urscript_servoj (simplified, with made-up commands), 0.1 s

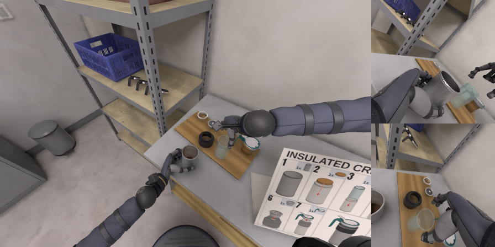R joints 106 54 -122 131 -135 66 -89, 468 -191 150, 0 0 -100, 100 0 0, 78, tips 15 1 125, 24 93 126, 6 93 125, -10 40 66, -22 39 59. L joints -4 25 -43 109 -36 -12 134, 427 -33 50, 25 -95 -19, -97 -26 0, 67, tips 15 -7 124, 21 -88 126, 4 -89 125, -13 -87 122, -27 -86 109. Torso joints 755. Camera 129 -4 615, 67 -3 -74, -5 -100 0
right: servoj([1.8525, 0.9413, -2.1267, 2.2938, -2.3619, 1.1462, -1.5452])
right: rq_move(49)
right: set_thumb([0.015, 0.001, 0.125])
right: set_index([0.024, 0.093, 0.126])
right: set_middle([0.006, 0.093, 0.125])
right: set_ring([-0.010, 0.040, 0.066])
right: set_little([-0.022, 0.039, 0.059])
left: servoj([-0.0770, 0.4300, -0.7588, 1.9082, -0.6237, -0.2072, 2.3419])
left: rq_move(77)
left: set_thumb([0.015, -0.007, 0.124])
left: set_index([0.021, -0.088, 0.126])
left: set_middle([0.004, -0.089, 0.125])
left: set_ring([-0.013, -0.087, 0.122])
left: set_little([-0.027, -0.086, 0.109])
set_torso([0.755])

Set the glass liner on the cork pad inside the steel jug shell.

right: servoj([1.8293, 0.9354, -2.1313, 2.2903, -2.3903, 1.1441, -1.5291])
right: set_index([0.024, 0.092, 0.126])
right: set_little([-0.021, 0.039, 0.059])
left: servoj([-0.0762, 0.4302, -0.7594, 1.9079, -0.6226, -0.2078, 2.3423])
left: rq_move(117)
left: set_thumb([0.015, -0.010, 0.124])
left: set_index([0.021, -0.087, 0.126])
left: set_middle([0.004, -0.088, 0.125])
left: set_ring([-0.012, -0.086, 0.122])
left: set_little([-0.028, -0.086, 0.109])
